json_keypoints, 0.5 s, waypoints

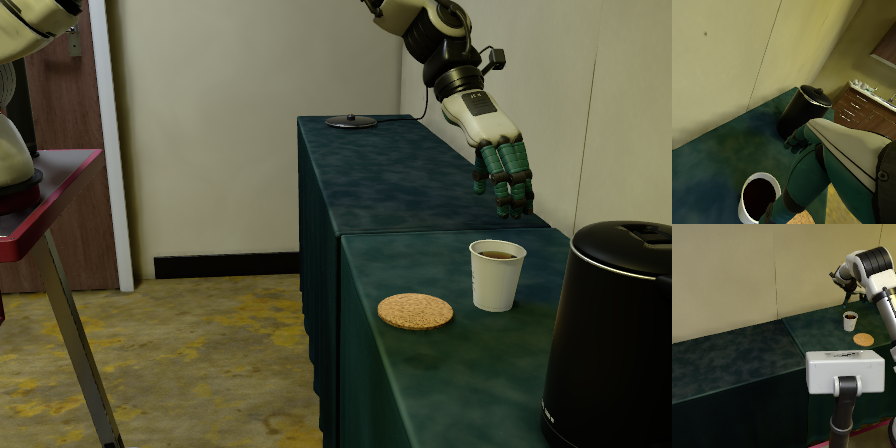R 986 -285 157, 15 -2 -99, 17 -98 5, 95, tips 15 -8 124, 21 101 125, 4 102 125, -12 102 122. Camera 679 -1091 405, 11 94 -33, 99 -11 0
{"arm": {"points": [968.0, -282.5, 275.3, 975.5, -228.5, 153.9, 995.5, -341.5, 159.2], "thumb": [15.2, -8.1, 124.0], "index": [21.0, 101.1, 125.3], "middle": [4.0, 102.5, 125.3], "ring": [-12.5, 102.5, 121.7]}}

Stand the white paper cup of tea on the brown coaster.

{"arm": {"points": [972.9, -276.3, 190.0, 980.8, -224.1, 68.7, 1000.1, -333.5, 73.9], "thumb": [15.2, -6.3, 124.1], "index": [21.0, 99.7, 125.3], "middle": [4.0, 100.5, 125.3], "ring": [-12.5, 100.4, 121.7]}}
